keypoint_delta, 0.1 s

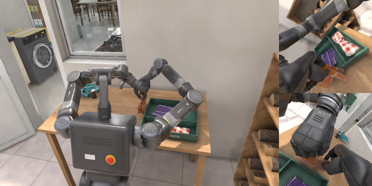R -9 685 1096, -2 99 -10, -97 0 24, 0, tips 15 40 123, 16 55 124, 6 45 63, -10 43 56, -22 42 51. L -28 684 1023, 5 98 20, -97 0 24, 0, tips 15 -41 123, 16 -56 124, 7 -45 63, -10 -43 56, -22 -42 51. Base. Camera 1605, -3 53 85, 100 6 0

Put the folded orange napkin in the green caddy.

R534509493502501500502501500t502515494i503484493m500500500r500500500l500500500 L535509494502501500502500500t502485494i502515494m500500500r500500500l501500500 B500500500
